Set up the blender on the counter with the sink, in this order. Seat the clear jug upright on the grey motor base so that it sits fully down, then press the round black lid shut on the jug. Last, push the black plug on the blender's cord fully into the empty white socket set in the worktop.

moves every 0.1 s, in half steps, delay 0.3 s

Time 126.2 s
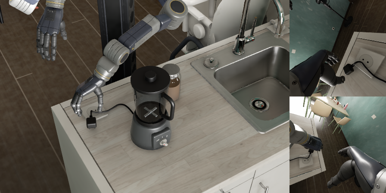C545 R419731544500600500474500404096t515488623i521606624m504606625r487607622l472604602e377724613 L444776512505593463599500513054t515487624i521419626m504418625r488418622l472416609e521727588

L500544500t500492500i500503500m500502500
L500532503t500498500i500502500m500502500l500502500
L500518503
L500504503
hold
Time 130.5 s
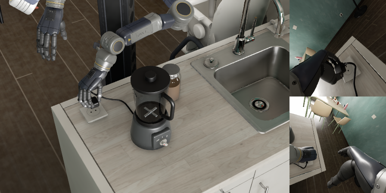C545 R419731544500600500474500404096t515488623i521606624m504606625r487607622l472604602e377724613 L445783529512597479587500549029t515475624i522432626m504430626r488439621l472437609e527732595

hold
hold
L495498504
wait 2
L500496503
hold
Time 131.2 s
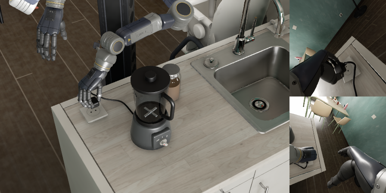C545 R419731544500600500474500404096t515488623i521606624m504606625r487607622l472604602e377724613 L445783530511597479588500548029t516476624i521432626m504431625r488439621l472437609e527732595

L497502503500500500500
L493510504499504498500
L493514504497506500500
L497514503
L498512501
L498510504
L498510504t506454477
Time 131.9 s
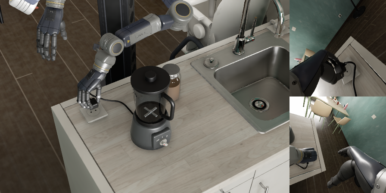C545 R419731544500600500474500404096t515488623i521606624m504606625r487607622l472604602e377724613 L444785530511597478589500546029t516476624i521432626m504431625r488439621l472437609e527733595

L500510503
L497508503
hold
hold
L498516501
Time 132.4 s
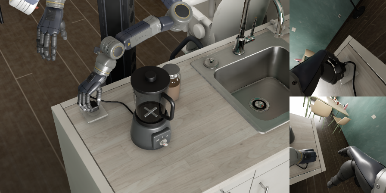C545 R419731544500600500474500404096t515488623i521606624m504606625r487607622l472604602e377724613 L444788529511597477589501546029t516476624i521432626m504431625r488439621l472437609e526735596

L498526501
L500530503
L500530503
L500536503
L501540502t506452476i499530488m501514495
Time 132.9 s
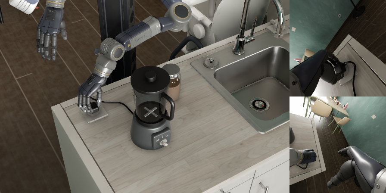C545 R419731545500600500474500404096t515488623i521606624m504606625r487607622l472604602e377724613 L444790529511597477589501546029t516476624i521432626m504432625r488440621l472437609e526736596

L501540502
hold
hold
hold
L499526508t502461486i491522492m500510497
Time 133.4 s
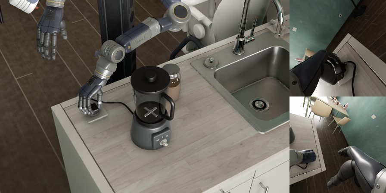C545 R419731545500600500474500404096t515488623i521606624m504606625r487607622l472604602e377724613 L444792529510597476589502546029t517477624i528434626m504433625r488440621l472437609e525737597

L499518508t500486497i496507498m500504499
L500510506t500501500i501500500m500499500r500499500l500499500e502494496
L501502504t502502500i504499500m500498500r500497500l500497500
Lt501503500i503497500m500497500r500496500l500496500
L501498507t500503500i503496500m500496500r500495500l500495500
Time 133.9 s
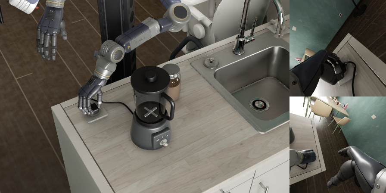C545 R419731545500600500474500404096t515488623i521606624m504606625r487607622l472604602e377724613 L444792529511597477588501547030t516478624i526433626m505433625r488440621l472437609e525737596

L501482507t499509499i500487499m500488500r500487501l500486500
L500460506t498509500i497484499m500488500r500487501l500486500
L507432508t498505500i494490499m500492500r500486500l501488500
L515412514i495497500l500493500
L528408529t499499500i495502500m499500500r500495500e537462500
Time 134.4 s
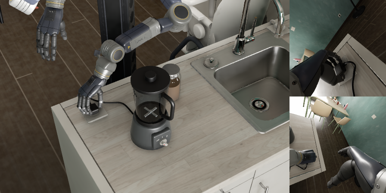C545 R419731544500600500474500404096t515488623i521606624m504606625r487607622l472604602e377724612 L444791529511597478589501546042t518484624i530427626m505427625r488433621l472430609e526736596

L538416541t499499500
L534438536i497501500
L524460524
L512480514
hold
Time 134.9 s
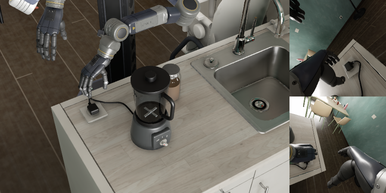C545 R419731544500600500474500404096t515488623i521606624m504606625r487607622l472604602e377724613 L450769535511597477589501546055t516489624i522418625m504419625r488418622l472416610e535728596

hold
hold
hold
hold
hold
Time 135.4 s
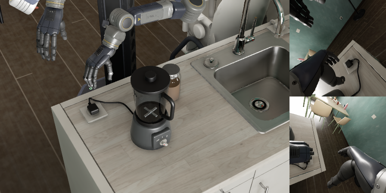C545 R419731544500600500474500404096t515488623i521606624m504606625r487607622l472604602e377724613 L453764538511597478589501546055t515488624i521419625m504419625r488418622l472416610e538726598

hold
hold
hold
hold
hold
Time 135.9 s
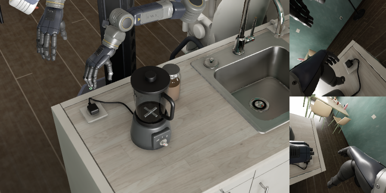C545 R419731544500600500474500404096t515488623i521606624m504606625r487607622l472604602e377724613 L453764538511597478589501546055t515488624i521419625m504419625r488418622l472416610e538726598

hold
hold
hold
hold
hold
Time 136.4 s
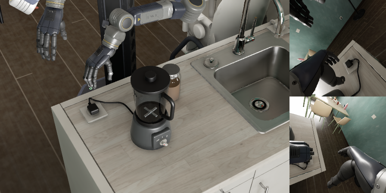C545 R419731544500600500474500404096t515488623i521606624m504606625r487607622l472604602e377724613 L453764538511597478589501546055t515488624i521419625m504419625r488418622l472416610e538726598

done
